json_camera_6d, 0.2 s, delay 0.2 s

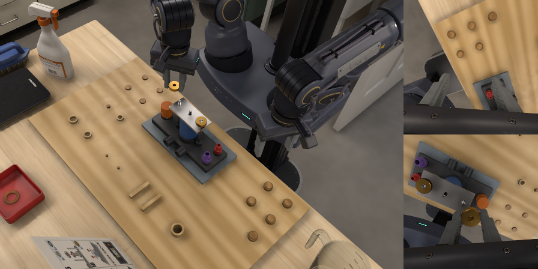R -71 -130 1067, -6 58 81, -96 -25 11, 29. L 168 31 955, -7 58 81, -96 18 -21, 66. Base. Camera 1014, 6 -59 -81
{"right": {"position": [-0.071, -0.130, 1.067], "rotation": [-0.268, 0.771, -0.578, -0.961, -0.254, 0.108], "gripper": 0.029}, "left": {"position": [0.168, 0.031, 0.955], "rotation": [0.271, 0.792, -0.547, -0.960, 0.183, -0.211], "gripper": 0.066}, "base": [0.000, 0.000, 0.000]}

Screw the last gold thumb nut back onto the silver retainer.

{"right": {"position": [-0.055, -0.128, 1.065], "rotation": [-0.200, 0.783, -0.590, -0.978, -0.199, 0.067], "gripper": 0.000}, "left": {"position": [0.168, 0.031, 0.954], "rotation": [0.268, 0.792, -0.549, -0.961, 0.180, -0.208], "gripper": 0.066}, "base": [0.000, 0.000, 0.000]}
